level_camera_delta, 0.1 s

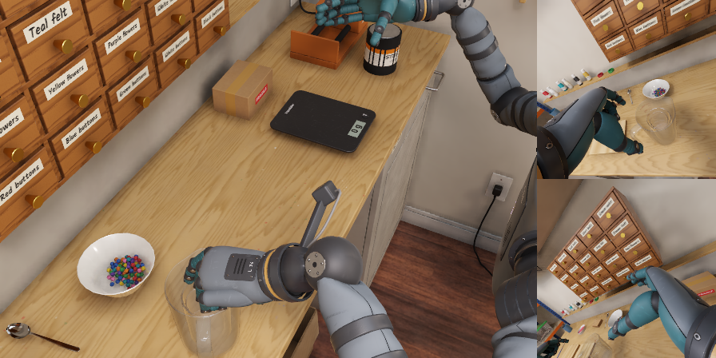R 135 511 900, -66 19 -73, -75 -15 64, 96, tips 15 -12 123, 21 106 124, 4 106 125, -13 107 122, -28 104 102. L -67 648 445, -17 95 25, 96 22 -18, 58, tips 15 3 125, 15 -96 125, 6 -43 75, -10 -40 66, -22 -39 59. Camera 883, -1 70 71, 100 1 0

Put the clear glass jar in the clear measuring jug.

R499500501500500500500 L505496492503500502501t500500500i500500500m500500500r500500500l500500500
